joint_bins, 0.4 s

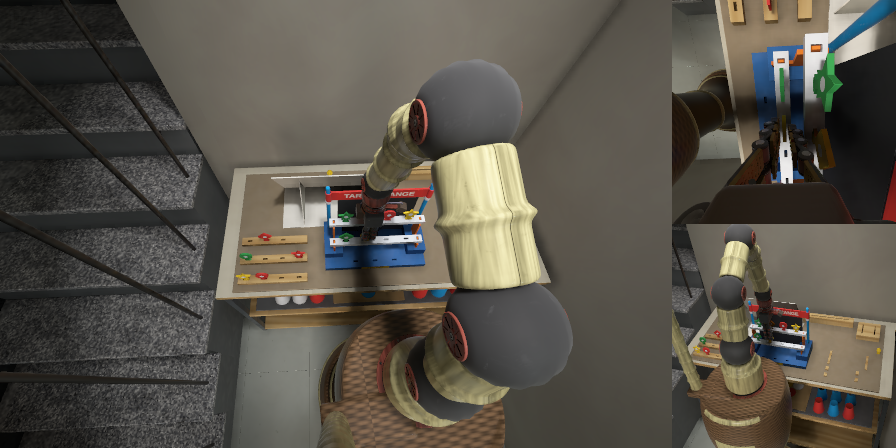R joints -2 10 45 104 0 21 -82, 469 17 161, 0 0 -100, 100 -9 0, 13. Torso joints 322. Base. Camera 43 183 1036, 48 -7 -88, -14 -99 0

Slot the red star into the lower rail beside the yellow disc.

117 108 118 140 128 146 139 25 128 128 128 128
